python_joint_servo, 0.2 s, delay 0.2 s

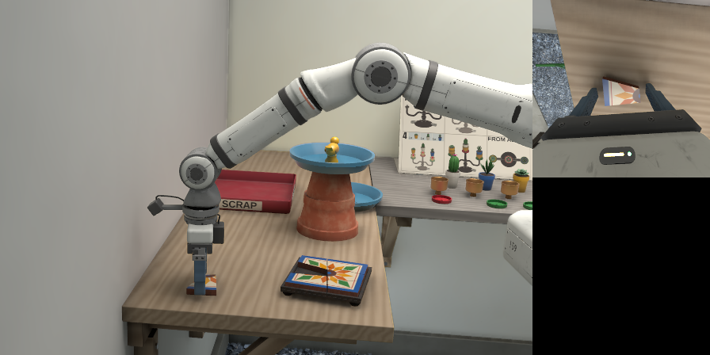R joints 11 69 58 0 53 -10, 751 -135 22, 0 0 -100, -1 -100 0, 87. Torso joints 524. Camera 730 1121 597, -8 -96 -28, -100 7 3
arm.servo_j([0.192, 1.210, 1.012, -0.002, 0.924, -0.176])
arm.gripper.move(0.087)
torso.move(0.524)

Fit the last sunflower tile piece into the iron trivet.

arm.servo_j([0.191, 1.213, 1.012, -0.002, 0.921, -0.175])
arm.gripper.move(0.057)
